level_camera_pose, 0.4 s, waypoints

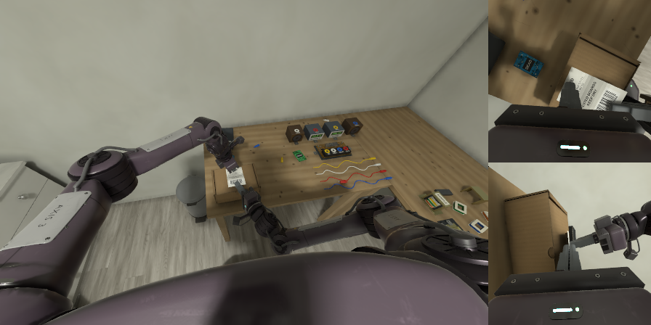R -28 629 345, -51 17 84, -3 -98 17, 0. L -50 638 436, 22 97 13, 51 0 -86, 0. Base. Head -10 53. Camera 1546, 0 80 60, 100 0 0
R493657336449517584497402517000 L488659359522597513551500414000 B500500500 E500500

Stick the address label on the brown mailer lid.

R493657336448516584497402517012 L487660359522597513551500414000
